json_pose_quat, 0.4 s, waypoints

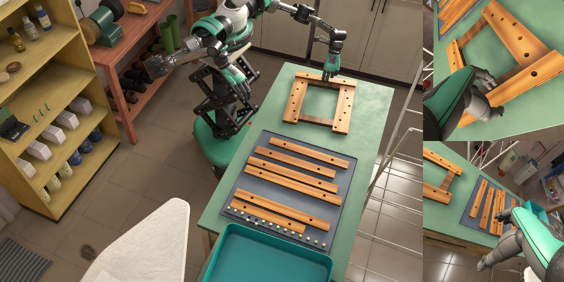R 346 -398 272, 0 0 -100, 100 0 0, 96, tips 15 -12 123, 21 106 124, 4 106 125, -13 107 122, -28 104 102. L 536 145 52, -6 21 -98, -31 93 22, 46, tips 15 -16 124, 23 -77 125, 6 -77 125, -10 -41 65, -21 -39 60. Base. Camera 1056 -1422 1449, -42 48 -77, 80 60 -6
{"right": {"position": [0.346, -0.398, 0.272], "rotation": [0.001, -0.707, -0.707, 0.000], "gripper": 0.096, "thumb": [0.015, -0.012, 0.123], "index": [0.021, 0.106, 0.124], "middle": [0.004, 0.106, 0.125], "ring": [-0.013, 0.107, 0.122], "little": [-0.028, 0.104, 0.102]}, "left": {"position": [0.536, 0.145, 0.052], "rotation": [0.015, 0.157, -0.981, -0.110], "gripper": 0.046, "thumb": [0.015, -0.016, 0.124], "index": [0.023, -0.077, 0.125], "middle": [0.006, -0.077, 0.125], "ring": [-0.010, -0.041, 0.065], "little": [-0.021, -0.039, 0.060]}, "base": [0.000, 0.000, 0.000]}

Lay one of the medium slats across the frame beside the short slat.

{"right": {"position": [0.346, -0.398, 0.271]}, "left": {"position": [0.537, 0.142, 0.073], "rotation": [0.000, 0.155, -0.988, 0.001], "index": [0.024, -0.077, 0.125], "little": [-0.021, -0.039, 0.059]}}
